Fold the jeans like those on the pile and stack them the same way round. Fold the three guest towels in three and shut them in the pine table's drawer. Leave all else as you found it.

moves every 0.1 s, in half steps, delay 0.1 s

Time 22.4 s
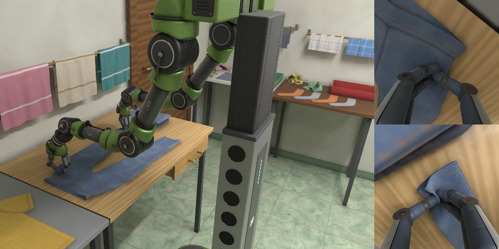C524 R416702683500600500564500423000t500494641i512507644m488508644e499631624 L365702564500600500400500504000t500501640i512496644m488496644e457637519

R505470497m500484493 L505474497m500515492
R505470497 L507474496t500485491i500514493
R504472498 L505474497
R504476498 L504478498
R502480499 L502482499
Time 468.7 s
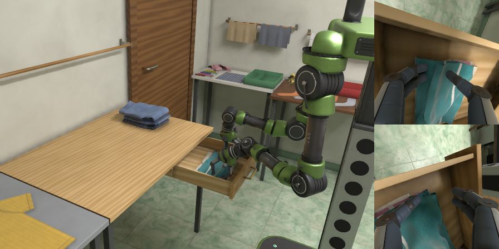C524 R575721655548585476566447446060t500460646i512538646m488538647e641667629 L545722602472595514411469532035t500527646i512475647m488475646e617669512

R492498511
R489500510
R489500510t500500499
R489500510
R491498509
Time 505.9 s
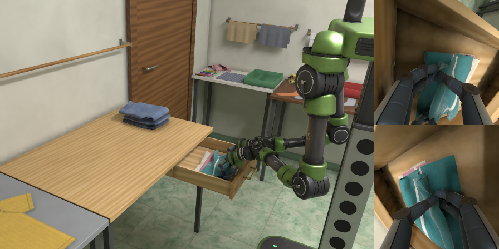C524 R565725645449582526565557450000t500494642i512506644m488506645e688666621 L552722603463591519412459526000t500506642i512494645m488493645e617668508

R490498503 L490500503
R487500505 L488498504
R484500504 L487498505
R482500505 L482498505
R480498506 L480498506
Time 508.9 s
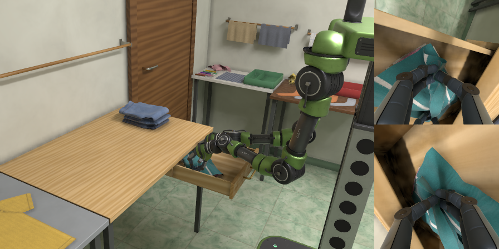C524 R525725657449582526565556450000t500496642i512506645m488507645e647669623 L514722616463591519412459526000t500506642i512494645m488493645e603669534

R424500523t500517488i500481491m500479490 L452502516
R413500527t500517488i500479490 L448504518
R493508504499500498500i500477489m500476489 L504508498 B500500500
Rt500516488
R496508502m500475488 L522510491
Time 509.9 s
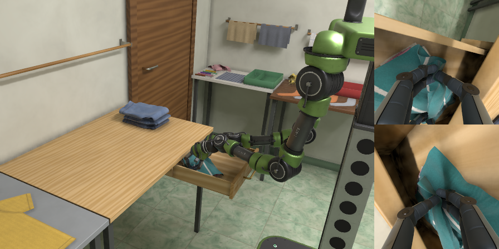C524 R524724658445578529562561451000t500499642i512507646m488508646e648669623 L510722617463591519412459526000t500506642i512494645m488493645e601668536

R497504499 L504500498
R504504498 L511500495
R511504495 L516500492
R516502492 L521498489
R521500489 L523498488
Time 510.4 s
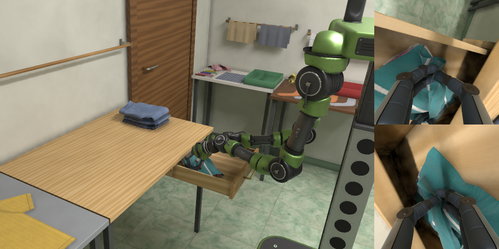C524 R524725658446579528563560450000t500498642i512507646m488507646e648669623 L511722617464591519412459526000t500506642i512494645m488493645e602668535

R525498487 L525498487
R525498487t500515491i500483491m500482491 L523498488
R521500489t500509495i500488494m500486494 L520500490
Rt500506497i500490496m500489496 L512500494
L507498496
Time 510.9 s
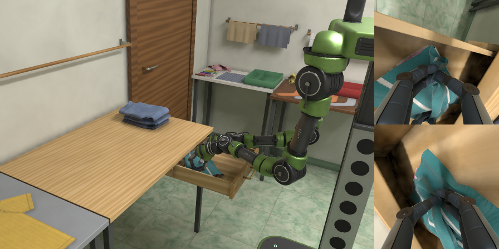C524 R528725656447580528564559450000t500497642i512506646m488507646e652669622 L516722614463591519412459526000t500506642i512494645m488493645e605669532

hold
R504498498
hold
hold
hold
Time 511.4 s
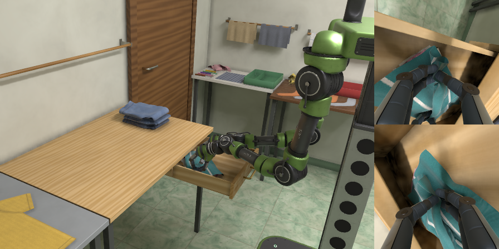C524 R529725655447580527564559450000t500497643i512506646m488506647e653669622 L516722614464591519412459526000t500506642i512494645m488493645e605669531

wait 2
R502502499
R502504499
R501506497
R501506497
R502506499
R502506499
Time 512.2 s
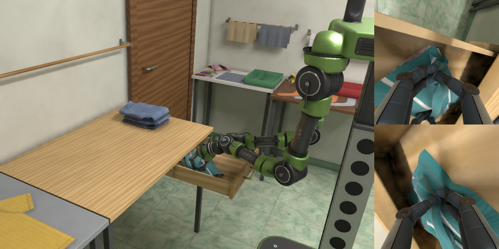C524 R529726655447580527564559450000t500497643i512506646m488506647e653669622 L516722614464591519412459526000t500506642i512494645m488493645e605669531

R502504499
R502504499
R504506498
R504506498
R504506498
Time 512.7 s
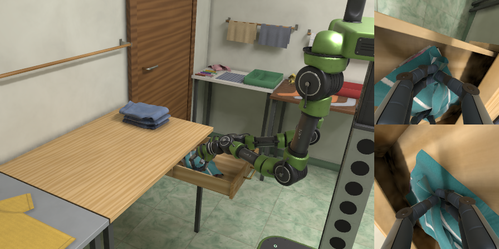C524 R529727655447580527564559450000t500496643i512506646m488506647e653669622 L516722614464591519412459526000t500506642i512494645m488493645e605669531

R502506499t500509496i500490495m500489495
R502506499t500511495i500487494m500487494
R502498499t500515492i500484492m500484492
R502498499t500516491i500483491m500483491
hold
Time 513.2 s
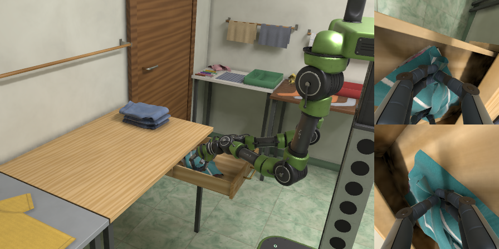C524 R529727655447580528563559450000t500496643i512506646m488506647e653669622 L516722614464591519412459526000t500506642i512494645m488493645e605669531

hold
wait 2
R502494499t500517490m500482490 L504496498
R505488497499500498500t500516491m500482491 L505492497
R510478497497500495500t500511495i500488494m500487494 L509486495
R515470494496498493500t500507497i500491496m500490496 L513480495
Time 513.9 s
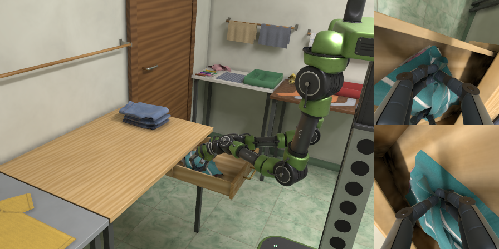C524 R530727655448581527564558450000t500496643i512506646m488506647e653669622 L517722614464591519412459526000t500506642i512494645m488493645e605669531

R523462493495498491500 L520476492
R531460491495498491500m500490495 L529472490497500499500
R538460487495500489500 L536472486
R545464486495500489500 L542474485
R548468484495500489500 L545476483498500496500
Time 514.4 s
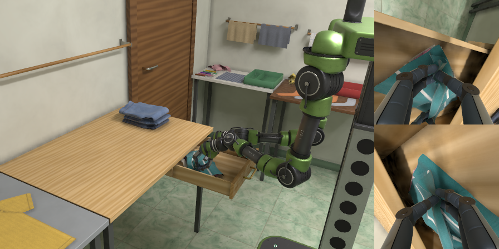C524 R535720653453585524568553448000t500496643i512506647m488506647e658670622 L521717612464591518412460527000t500506642i512494645m488493645e608670528

R553472484495500491500 L546476485
R552472482495500491500 L546476485498500496500
R553472484495500491500 L546476485498500496500
R553472484495500489500 L546476485498500496500
R553472484495500489500 L546476485498500496500
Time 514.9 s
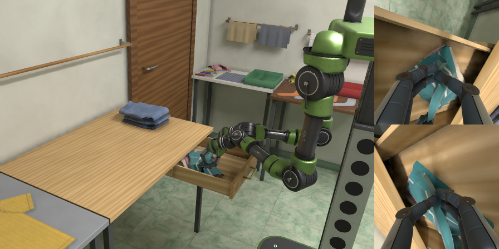C524 R545714650458588521571546447000t500496643i512506647m488506647e666670621 L531713609466592517411462527000t500506642i512494645m488493645e612670523

R553472484495500489500 L546476485498502496500
R553470484495500489500 L546476485497500495500
R551470485495500489500 L545472486497500495500
R549466486495500489500 L543470487497500495500
R545462486495500489500 L539466489497500495500
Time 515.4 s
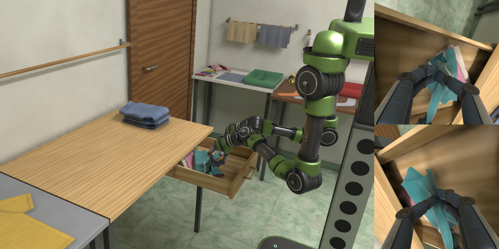C524 R556709647465592518574539445000t500496643i512506647m488506647e673669620 L539708606468594516411465528000t500506642i512494645m488493645e614670518

R543458487495500491500 L536462491497500495500
R537454490497500490500 L531456491497500495500
R536452491497500490500 L527454491497500495500
R529454492496500493500 L523456493497500495500
R523460493496500493500 L519462493
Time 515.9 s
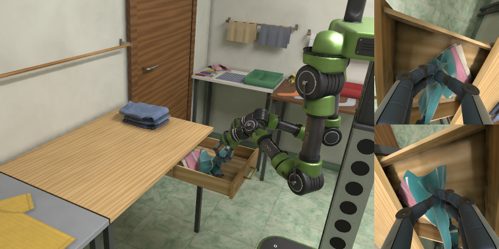C524 R563700645471594515576533444000t500496643i512506647m488506647e678668620 L546700605472595514409469528000t500506642i512494645m488493645e615669516

R517468494 L513470495498500496500
R512476496 L510478497
R508486498499500498500 L506486499
R504492498
hold
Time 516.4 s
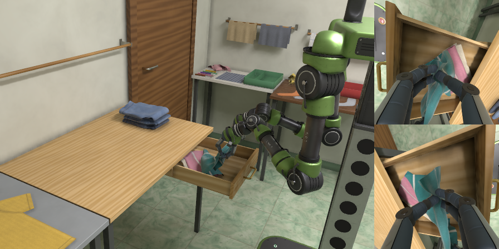C524 R566695644474595514577530444000t500496643i512506647m488506647e678668620 L548695604474595513409471529000t500506642i512494645m488493645e615669516

hold
hold
hold
hold
hold
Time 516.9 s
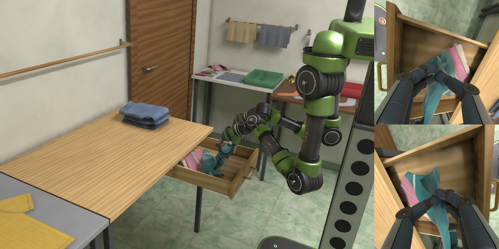C524 R566695644474596514577529443000t500496643i512506647m488506647e678668620 L548695604474596513409471529000t500506642i512494645m488493645e615669516

hold
hold
hold
hold
hold
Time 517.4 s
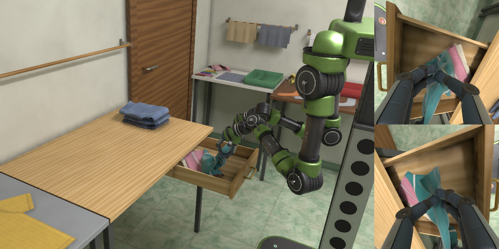C524 R566695644474595514577529443000t500496643i512506647m488506647e678668620 L548695604474596513409471529000t500506642i512494645m488493645e615669516

hold
hold
hold
hold
hold
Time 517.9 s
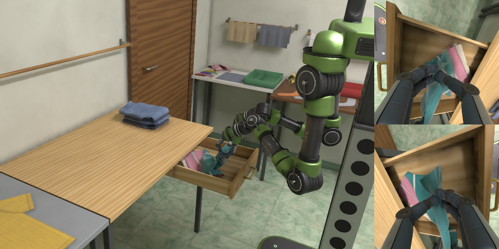C524 R566695644474595514577529443000t500496643i512506647m488506647e678668620 L548695604474596513409471529000t500506642i512494645m488493645e615669516

hold
hold
hold
hold
hold
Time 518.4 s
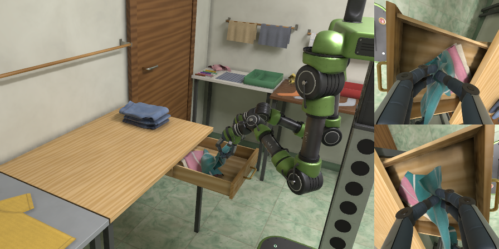C524 R566695644474595514577529443000t500496643i512506647m488506647e678668620 L548695604474596513409471529000t500506642i512494645m488493645e615669516

hold
hold
hold
hold
hold
hold
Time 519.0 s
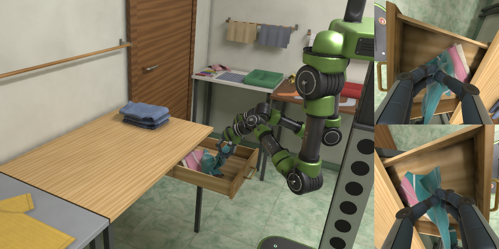C524 R566695644474595514577529443000t500496643i512506647m488506647e678668620 L548695604474596513409471529000t500506642i512494645m488493645e615669516

R502498499 L502498499
R502492499e500492500 L502492499e500492500
R502480499e500480500 L502480499e500480500
R502464499e500466500 L502464499e500466500
R502450499e500454500 L502450499e500454500
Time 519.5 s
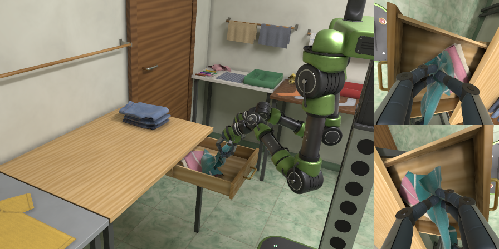C524 R566693644474596514577529443000t500496643i512506647m488506647e678667620 L548693604474596513409471529000t500506642i512494645m488493645e615668516

R502436499e497448499 L502436499e499448503
R502434499e497444499 L502432499e499444503
R502434499e497444499 L502432499e499444503
R502438499e498444501 L502438499e498444501
R502442499e500444500 L502442499e500444500
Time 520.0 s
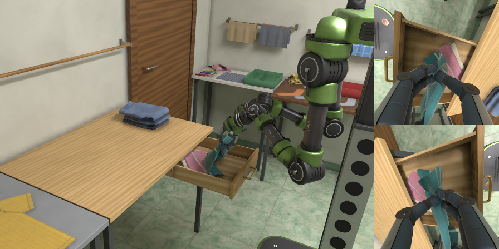C524 R566681644474595514577529443000t500496643i512506647m488506647e677658620 L548681604474596513409471529000t500506642i512494645m488493645e614659517

R502444499e500444500 L501444497e500444500
R502444499e500444500 L501444497e500444500
R502444499e500444500 L501444497e500444500
R502444499e500444500 L502442499e500444500
R502444499e500444500 L502444499e500444500
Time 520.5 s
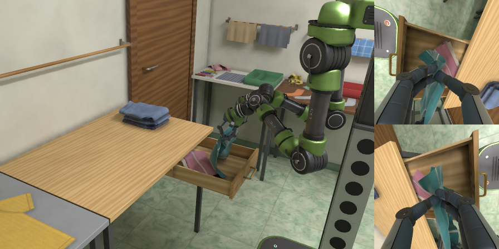C524 R566670644474596514577529443000t500496643i512506647m488506647e677646620 L548670604474596513409471529000t500506642i512494645m488493645e614647517

R502444499e500444500 L502444499e500444500
R502442499e500444500 L502444499e500444500
R502444499e500444500 L502444499e500444500
R502446499e502444499 L502446499e500444500
R502454499e504444500 L502452499e501444497
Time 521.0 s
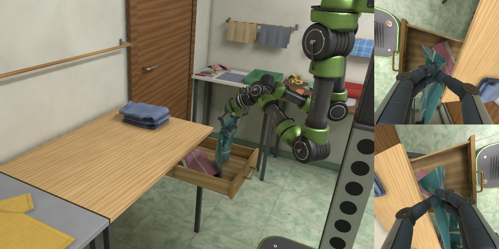C524 R566659644474596514577529443000t500496643i512506647m488506647e677635620 L548659604474596513409471529000t500506642i512494645m488493645e614636517

R502466499e504452500 L502464499e503454496
hold
R504490498
hold
hold
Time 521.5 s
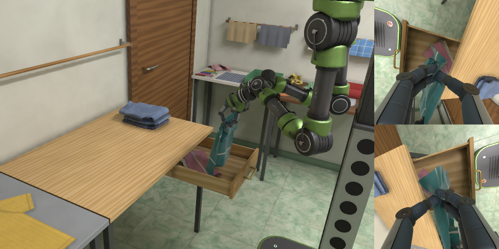C524 R566654644474596514577529443000t500496643i512506647m488506647e678627620 L548654604474596513409471529000t500506642i512494645m488493645e615628516

R501496497
hold
hold
hold
R502498499
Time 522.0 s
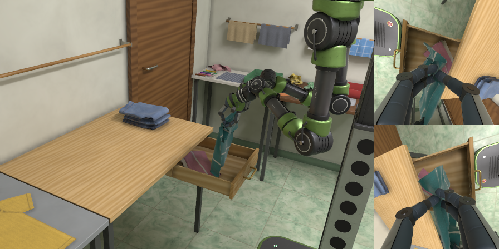C524 R566654644474595514577529443000t500496643i512506647m488506647e678627620 L548654604474596513409471529000t500506642i512494645m488493645e615628516

hold
hold
hold
hold
hold
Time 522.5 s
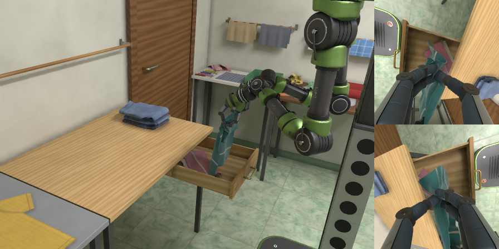C524 R566654644474595514577529443000t500496643i512506647m488506647e678627620 L548654604474596513409471529000t500506642i512494645m488493645e615628516

hold
hold
hold
hold
hold
